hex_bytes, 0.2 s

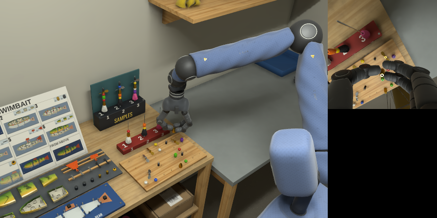R 91 963 1171, 1 100 0, 100 -1 5, 4, tips 0 -15 159, 15 9 159, -15 15 160. Base. Camera 1937, 3 59 81, 100 -5 0

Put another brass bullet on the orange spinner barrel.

8A062D67F800800800FFF8008008008008008008007F17FF800800800
